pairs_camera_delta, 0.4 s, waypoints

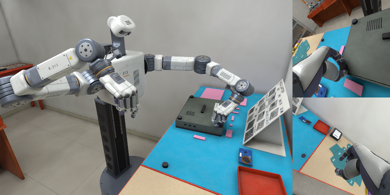R -61 50 605, 5 91 41, 86 17 -49, 15, tips 15 25 125, 15 68 125, 6 43 74, -10 41 66, -22 39 60. L 395 139 997, 4 91 41, 97 -14 20, 20, tips 16 -29 124, 24 -64 125, 6 -64 125, -10 -43 56, -22 -42 50. Base. Camera 628, -5 -91 -41

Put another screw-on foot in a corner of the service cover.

R: position x=+0 y=-1 z=+0 rotation rx=+0.0 ry=+0.0 rz=-0.1 grip=-1 thumb thumb_x=+0 thumb_y=+1 thumb_z=+0 index index_x=+0 index_y=+0 index_z=+0 middle middle_x=+0 middle_y=+0 middle_z=+0 ring ring_x=+0 ring_y=+0 ring_z=+0 little little_x=+0 little_y=+0 little_z=+0 | L: position x=+0 y=+0 z=+0 rotation rx=+2.9 ry=+49.3 rz=+21.7 grip=-15 thumb thumb_x=+1 thumb_y=-16 thumb_z=-5 index index_x=-1 index_y=+11 index_z=-3 middle middle_x=+0 middle_y=+7 middle_z=-3 ring ring_x=+0 ring_y=+1 ring_z=+0 little little_x=+1 little_y=+0 little_z=+0 | base forward=+0 left=+0 turn_left=+0.0
